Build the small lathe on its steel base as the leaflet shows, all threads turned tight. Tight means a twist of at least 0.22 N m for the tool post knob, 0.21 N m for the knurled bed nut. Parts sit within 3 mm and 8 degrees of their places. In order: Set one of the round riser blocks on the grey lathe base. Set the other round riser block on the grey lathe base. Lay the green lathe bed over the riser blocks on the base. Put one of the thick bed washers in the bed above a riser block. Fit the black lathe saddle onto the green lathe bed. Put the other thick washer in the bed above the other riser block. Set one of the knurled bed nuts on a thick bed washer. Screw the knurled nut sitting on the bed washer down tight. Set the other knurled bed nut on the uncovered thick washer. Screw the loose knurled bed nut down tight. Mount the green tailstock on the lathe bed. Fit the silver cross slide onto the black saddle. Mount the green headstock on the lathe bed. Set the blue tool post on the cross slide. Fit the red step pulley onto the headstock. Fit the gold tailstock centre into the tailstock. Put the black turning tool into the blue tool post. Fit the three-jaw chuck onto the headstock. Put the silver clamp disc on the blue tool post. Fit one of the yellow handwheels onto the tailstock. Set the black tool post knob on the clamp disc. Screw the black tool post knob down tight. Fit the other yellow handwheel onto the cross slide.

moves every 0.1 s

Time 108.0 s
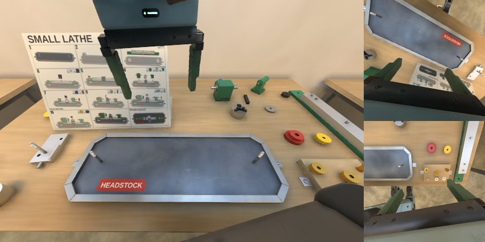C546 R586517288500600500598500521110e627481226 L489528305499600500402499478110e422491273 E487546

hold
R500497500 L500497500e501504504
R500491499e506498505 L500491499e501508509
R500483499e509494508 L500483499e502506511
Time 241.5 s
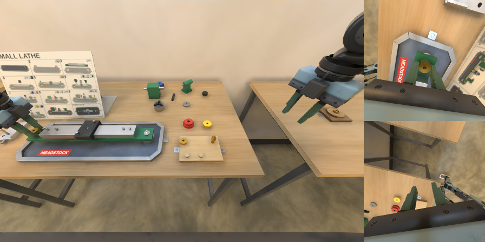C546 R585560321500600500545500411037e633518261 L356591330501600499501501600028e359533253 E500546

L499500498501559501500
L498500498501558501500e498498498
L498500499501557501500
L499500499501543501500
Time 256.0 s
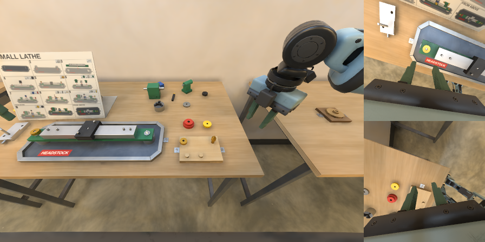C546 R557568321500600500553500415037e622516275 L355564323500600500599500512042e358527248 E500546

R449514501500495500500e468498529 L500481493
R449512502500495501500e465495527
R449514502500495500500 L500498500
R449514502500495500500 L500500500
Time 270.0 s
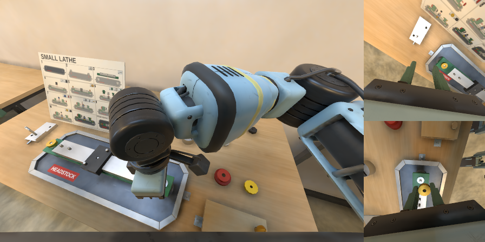C546 R486578280500600500498500400029e560529303 L355561322500600500599500512042e358526248 E500546

hold
hold
hold
hold
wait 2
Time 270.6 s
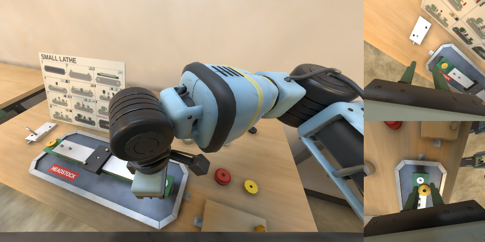C546 R486578280500600500498500400029e560529303 L355561322500600500599500512042e358526248 E500546

hold
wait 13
R500505505500502500500
R500511509500503500500
R500516508500503500500
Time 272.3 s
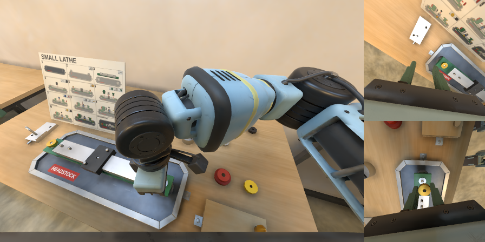C546 R486581282500600500496500400029e560531303 L355561322500600500599500512042e358526248 E500546

R500517505
R500512502
R500505500
R500501500
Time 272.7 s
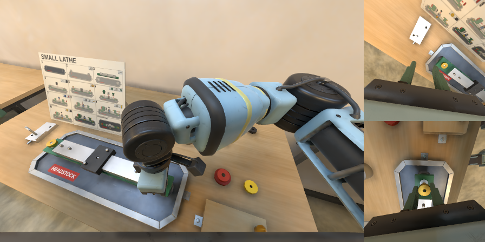C546 R486586283500600500495500400029e561534304 L355561322500600500599500512042e358526248 E500546

hold
R500500500
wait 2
R499504500
R499508500501500500500
R500509501
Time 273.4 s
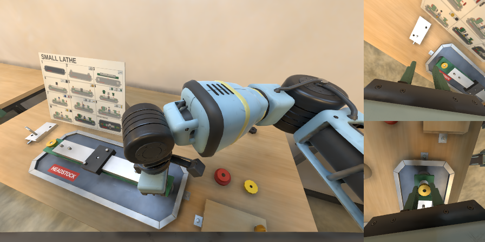C546 R486587283500600501495501400029e561534304 L355561322500600500599500512042e358526248 E500546

R500509500
R500508500
R500508500500504499500
R500508500499525500500
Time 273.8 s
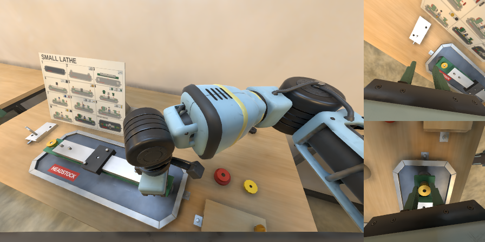C546 R486589284500600501493501400029e560535304 L355561322500600500599500512042e358526248 E500546

R501508500499547500500e500502500
R501507500500559500500
R501507499500561500500
R501507499500561500500
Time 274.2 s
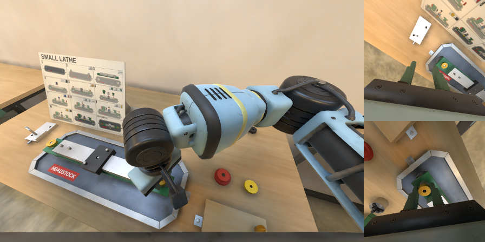C546 R486589284500600502426502433029e560535304 L355561322500600500599500512042e358526248 E500546

R501507498499561500500
R499502500500560501500e500499500
R499500500500560501500
R499500500500561501500
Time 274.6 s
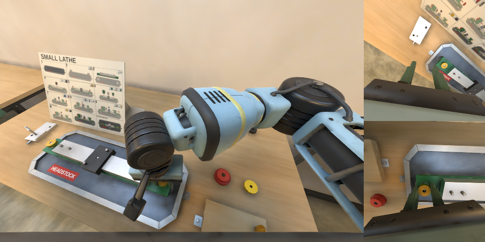C546 R486591283501600501401501516029e560536304 L355561322500600500599500512042e358526248 E500546

R499500500500560501500
R499500500500561501500e501498500
R499500500501560501500
R499500500501560501500
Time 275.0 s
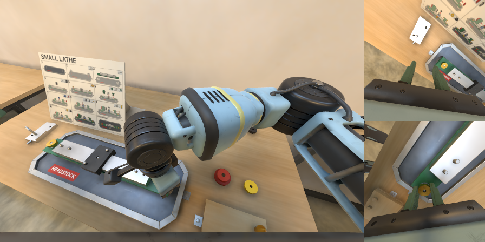C546 R486591283502600501450500587028e560535304 L355561322500600500599500512042e358526248 E500546

R499500500501560501500
R499500500501561501500
R499500500501560501500e501498500
R500500500501561501500
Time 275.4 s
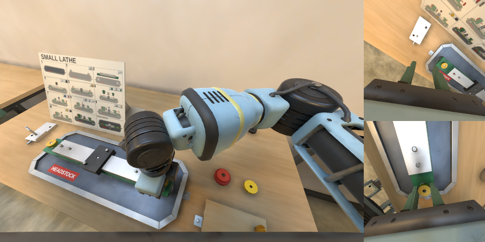C546 R486591283501600500536499593028e560536304 L355561322500600500599500512042e358526248 E500546

R500500500501560501500
R500500499500561501500
R499500499500560501500e500498500
R499500499500560500500
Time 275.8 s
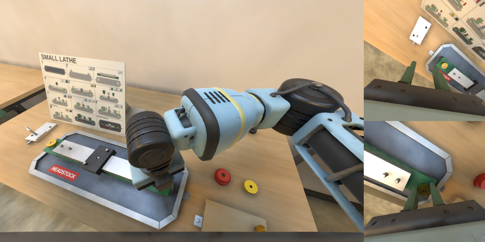C546 R486591284501600501595499531028e560536304 L355561322500600500599500512042e358526248 E500546

R499500499500560501500
R499500499500560501500
R499500499500556501500e500498500
R499500499500536501500
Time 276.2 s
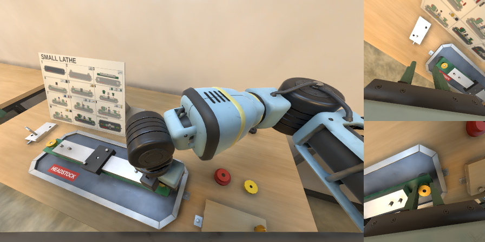C546 R486591283501600500585499448028e561535304 L355561322500600500599500512042e358526248 E500546

hold
hold
hold
R499500499500476500512
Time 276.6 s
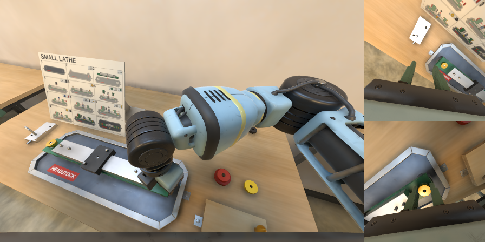C546 R486591283501600500579499438028e561535304 L355561322500600500599500512042e358526248 E500546

R499500499500452500500
R499500499500442500500e500500500
R499500500500441500500
R500499500500441500500
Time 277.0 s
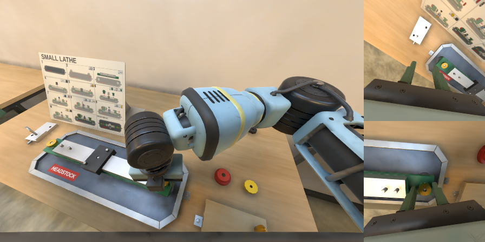C546 R486591283501600501599499510040e560535304 L355561322500600500599500512042e358526248 E500546

R500500500500443500500e500500500
R500500501500443500500
R500500500500442499500
R500500500500442499500e500499500
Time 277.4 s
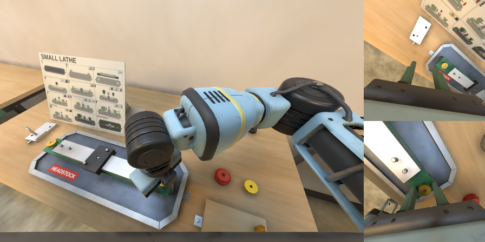C546 R486591283501600501558499581040e560536304 L355561322500600500599500512042e358526248 E500546

R500500500500442500500
R500499500500441500500
R500500500500441499500
R500500500500442499500e499498500
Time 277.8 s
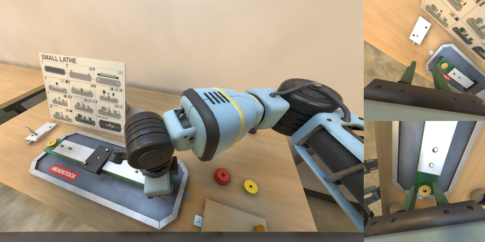C546 R486591283501600501477499597040e560536304 L355561322500600500599500512042e358526248 E500546

R500500500500442500500
R500499500500442500500
R500500500500442499500
R500500500500442499500e499498500
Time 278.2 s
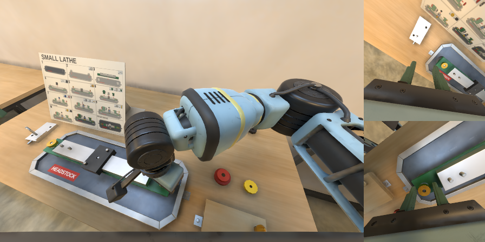C546 R486591283501600501411500546040e560536304 L355561322500600500599500512042e358526248 E500546

R500500500500442500500
R501499500500442500500
R500500500500442500500
R500500500500441499500e499498500
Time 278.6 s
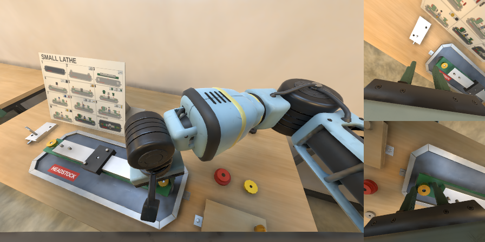C546 R486591283500600501407501464040e560537304 L355561322500600500599500512042e358526248 E500546

R500500500500441499500
R500499500500442500500
R500500500500442500500
R500500500500445499460e500498500
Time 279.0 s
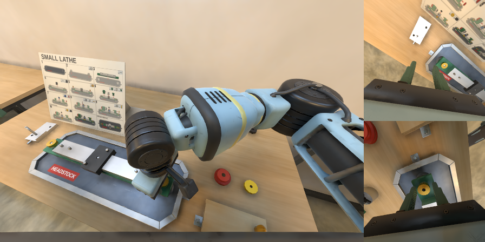C546 R486590283500600501466501406040e561537304 L355561322500600500599500512042e358526248 E500546

R500500500500480500500
R500500500500525500500
R500500499500551500500
R500500499500557501500
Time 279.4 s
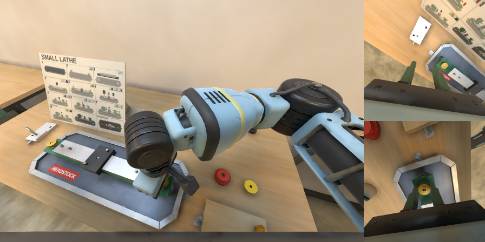C546 R486591284501600501453502412029e560536304 L355561322500600500599500512042e358526248 E500546

R500500499500558501500e500498500
R500500499500559501500
R500500499499559501500
R499500499499558501500
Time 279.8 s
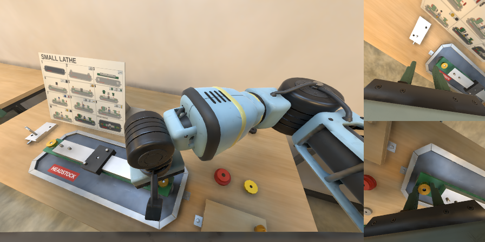C546 R486591284501600501403501477029e561536304 L355561322500600500599500512042e358526248 E500546

R499500499500558501500e499498500
R499501499500558501500
R499501499500558501500
R499501499500559501500
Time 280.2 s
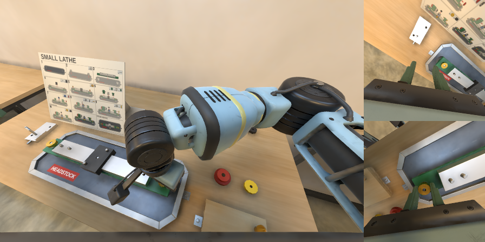C546 R487590284501600501418500558029e560536304 L355561322500600500599500512042e358526248 E500546

R498501499500559501500e499499500
R498501499500558501500
R498501499500559501500
R498501500501558501500
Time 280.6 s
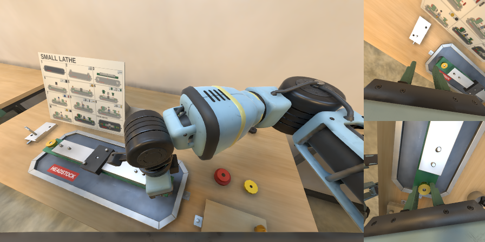C546 R486590283502600501480500598029e560535304 L355561322500600500599500512042e358526248 E500546

R498501500501558501500
R498501500501558501500e500498500
R498501500500558501500
R499501500500558501500
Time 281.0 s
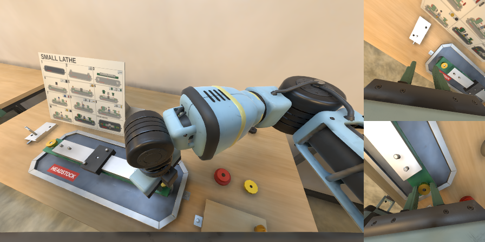C546 R486590283501600501561499580029e560535304 L355561322500600500599500512042e358526248 E500546

R499501500500559501500
R499501500501558501500e501498500
R499501500501558501500
R499501500500558501500
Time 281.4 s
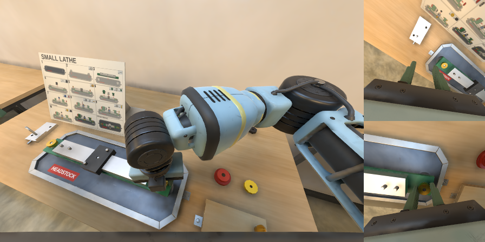C546 R486591283501600501600499496029e560535304 L355561322500600500599500512042e358526248 E500546

R499501500500558501500
R499501500500544501500
R500501500500521501500
hold
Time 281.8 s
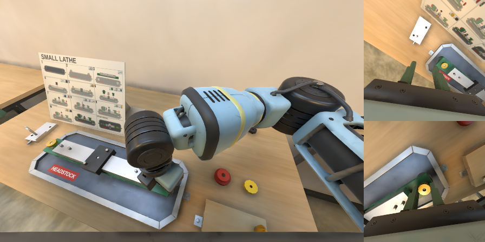C546 R486591283501600500580499441029e560535304 L355561322500600500599500512042e358526248 E500546

hold
R500501500500476500512e500497500
R500501500500452500500
R499500500500442500500
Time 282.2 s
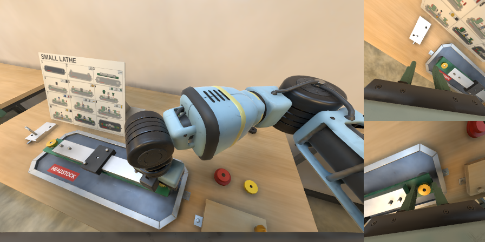C546 R486591283501600500595499468041e560535304 L355561322500600500599500512042e358526248 E500546

R500499500500441500500e500500500
R500500501500441500500
R500500501500442500500
R500500500500442500500e501499500
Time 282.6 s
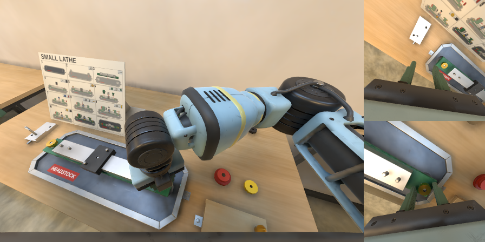C546 R486591283501600501585499552041e561536304 L355561322500600500599500512042e358526248 E500546

R500500500500443500500
R500500500500442499500
R499500500500442499500
R499500500500442500500e499499500
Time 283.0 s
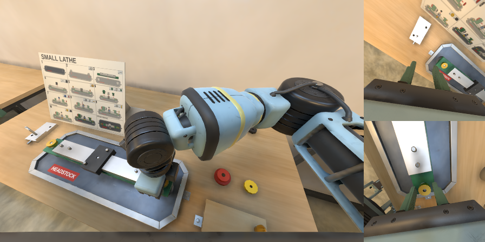C546 R486591283501600501517499599041e560536304 L355561322500600500599500512042e358526248 E500546

R500500500500443500500
R501500500500442499500
R500500500500442499500
R500500500500442500500e501498500
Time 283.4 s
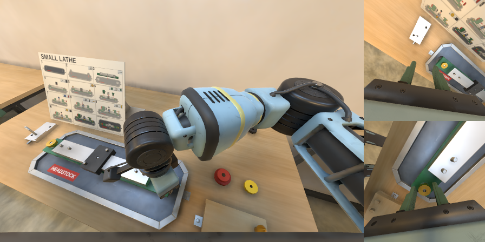C546 R486591283501600501437500578041e560536304 L355561322500600500599500512042e358526248 E500546

R500500500500442500500
R500500500500442500500
R500500500500442500500
R500500500500442499500e500498500
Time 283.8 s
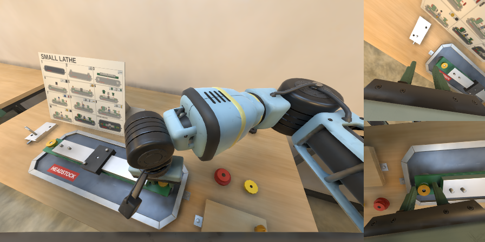C546 R486591283500600501400500504041e561536304 L355561322500600500599500512042e358526248 E500546

R500500500500442499500
R500500500500442500500
R500500500500442500500
R500500500500442500500e500498500
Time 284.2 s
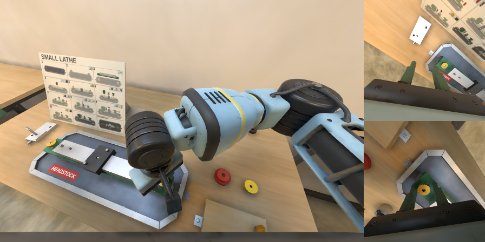C546 R486591283500600501432501427041e560537304 L355561322500600500599500512042e358526248 E500546

R500500499500442500500
R500500500500445499460
R500500500500481500500
R500500500500526500500
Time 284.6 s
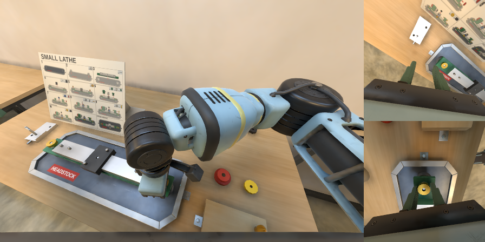C546 R486591283500600501488501401029e560536304 L355561322500600500599500512042e358526248 E500546

R500500499500551500500e500498500
R500500499500558500500
R500500499500559501500
R500500499500559501500
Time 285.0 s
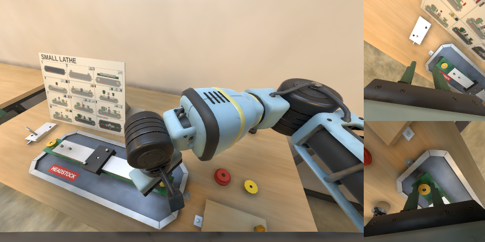C546 R486591284501600501422501438029e560536304 L355561322500600500599500512042e358526248 E500546

R500500498500559501500e500498500
R500500498500558501500
R499500498500558501500
R499500498499558501500
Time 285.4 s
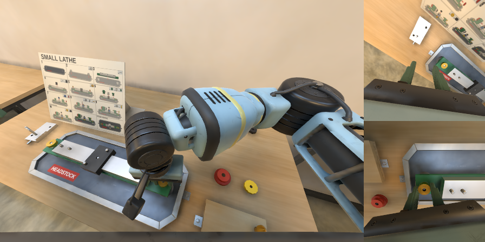C546 R486591284501600502402501518029e560536304 L355561322500600500599500512042e358526248 E500546

R499500498499559501500e500499500
R499501498500558501500
R498501499500559501500
R498501499500558501500
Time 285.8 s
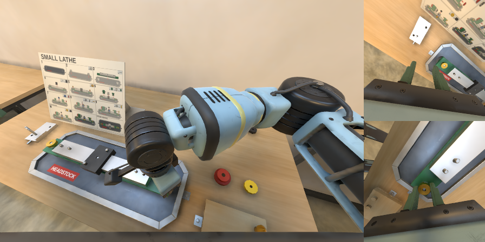C546 R487591284502600501449500586029e560536304 L355561322500600500599500512042e358526248 E500546

R498501499500559501500
R498501499500559501500e500498500
R498501500501558501500
R498501500501558501500
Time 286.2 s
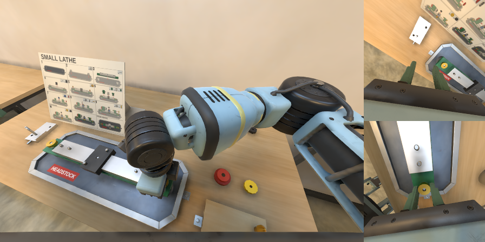C546 R487591283502600500531499595029e560535304 L355561322500600500599500512042e358526248 E500546

R498501500501559501500
R498501500500559501500
R498501500500559501500e500498500
R499501500501558501500
